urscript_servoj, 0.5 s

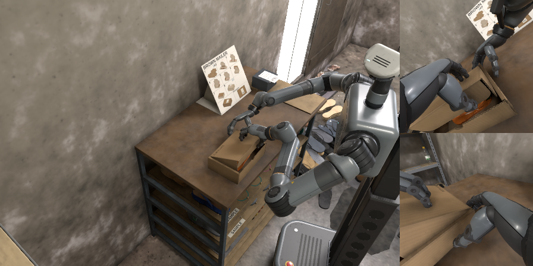R joints 21 58 -39 107 87 -33 24, 547 -123 52, -19 68 -70, 96 27 0, 84, tips 17 -3 124, 28 97 125, 6 97 124, -17 97 121. L joints 45 41 -78 125 -3 -77 82, 476 -41 113, 28 -8 -96, -92 28 -29, 63, tips 17 -6 123, 27 -85 124, 6 -87 124, -16 -82 121. Torso joints 716. Base. Camera 296 1144 1249, 26 -69 -68, -94 -35 0
servoj([0.3667, 1.0184, -0.6834, 1.8628, 1.5178, -0.5830, 0.4104]) # right
rq_move(32) # right
set_thumb([0.017, -0.003, 0.124]) # right
set_index([0.028, 0.097, 0.125]) # right
set_middle([0.006, 0.097, 0.124]) # right
set_ring([-0.017, 0.097, 0.121]) # right
servoj([0.7839, 0.7103, -1.3680, 2.1898, -0.0521, -1.3469, 1.4390]) # left
rq_move(89) # left
set_thumb([0.017, -0.006, 0.123]) # left
set_index([0.027, -0.085, 0.124]) # left
set_middle([0.006, -0.087, 0.124]) # left
set_ring([-0.016, -0.082, 0.121]) # left
set_torso([0.716])
set_base([0.000, 0.000, 0.0000])

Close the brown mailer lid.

servoj([0.3687, 1.0166, -0.6834, 1.8590, 1.5206, -0.5847, 0.4076]) # right
rq_move(31) # right
set_thumb([0.017, -0.004, 0.124]) # right
servoj([0.7583, 0.7143, -1.3910, 2.1754, -0.1182, -1.3204, 1.4646]) # left
rq_move(120) # left
set_thumb([0.017, -0.009, 0.123]) # left
set_index([0.027, -0.085, 0.125]) # left
set_middle([0.006, -0.085, 0.125]) # left
set_ring([-0.016, -0.081, 0.121]) # left
set_base([0.000, 0.000, -0.0001])
